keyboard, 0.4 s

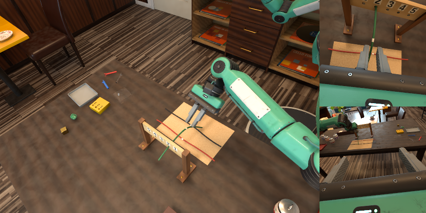R 281 420 1097, -56 18 -81, -82 0 57, 110. L 45 603 438, -55 72 -41, -69 -12 71, 16. Camera 1511, -9 76 65, 99 11 0

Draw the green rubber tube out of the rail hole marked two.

L> a3 r2 s3 k1 j1 z18
